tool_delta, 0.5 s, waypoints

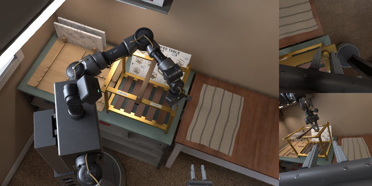R 364 1367 351, 2 14 99, 100 1 -2, 40. L 290 1435 719, 17 97 -20, -77 0 -64, 22. Base. Camera 1849, 5 87 49, 100 -5 0

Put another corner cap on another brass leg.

R500500501500500500500 L495500521499502501478 B500500500
